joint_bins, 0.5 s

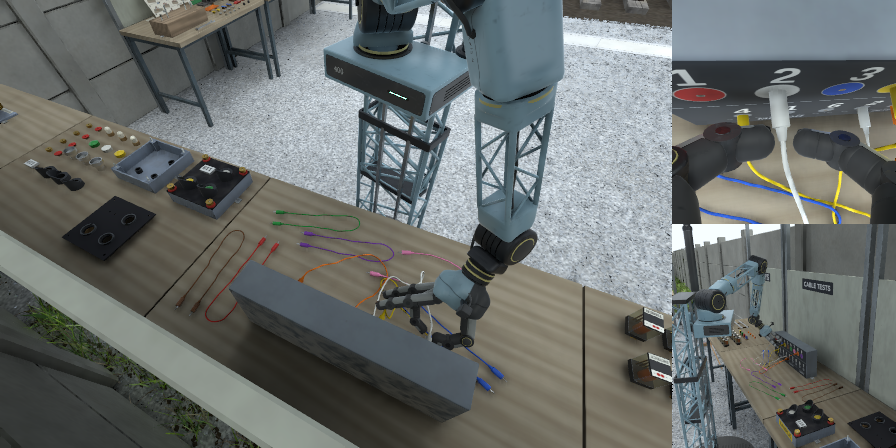R joints -49 64 19 108 74 -50 53, 480 519 147, 62 -3 -79, 17 -97 17, 13, tips 0 -19 158, 30 125 157, 0 17 160, -30 124 157. Torso joints 822. Camera 778 549 855, -43 -46 -78, -71 71 -3

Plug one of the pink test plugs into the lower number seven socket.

112 130 142 140 171 97 176 38 128 124 128 128 128 128 128 132 128 128 128 128 128
